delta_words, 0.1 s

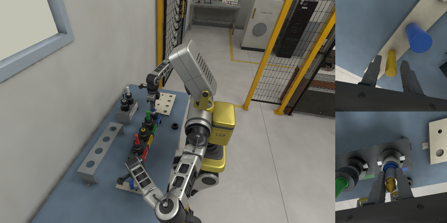R -73 783 941, 0 100 0, 23 0 97, 20. L -101 931 465, 14 99 2, -19 0 98, 36. Base. Camera 980, 2 66 75, 100 -3 0

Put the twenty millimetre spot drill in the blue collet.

R down 1 open 12 L right 0 close 28 B500500500
